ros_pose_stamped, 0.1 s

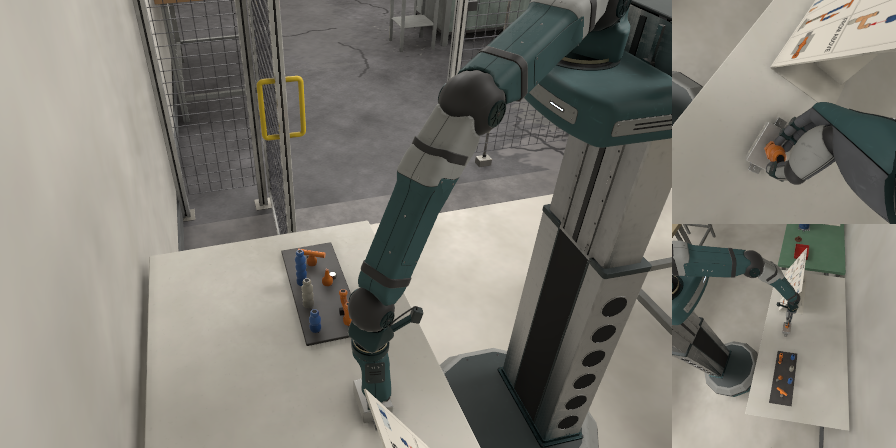R 502 238 845, -9 -60 -80, 12 79 -60, 26, tips 14 23 124, 22 63 125, 4 66 126. Camera 707 887 1740, -16 -78 -60, -98 22 -2
pose: {position: {x: 0.5020, y: 0.2375, z: 0.8453}, orientation: {x: -0.073, y: -0.945, z: 0.317, w: 0.025}}
gripper: {position: 0.0265}
thumb: {thumb_x: 0.0142, thumb_y: 0.0227, thumb_z: 0.1240}
index: {index_x: 0.0220, index_y: 0.0627, index_z: 0.1251}
middle: {middle_x: 0.0042, middle_y: 0.0656, middle_z: 0.1258}

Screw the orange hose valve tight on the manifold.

pose: {position: {x: 0.5041, y: 0.2349, z: 0.8451}, orientation: {x: -0.308, y: -0.897, z: 0.301, w: 0.104}}
gripper: {position: 0.0115}
thumb: {thumb_x: 0.0171, thumb_y: 0.0337, thumb_z: 0.1220}
index: {index_x: 0.0204, index_y: 0.0553, index_z: 0.1226}
middle: {middle_x: 0.0038, middle_y: 0.0601, middle_z: 0.1237}
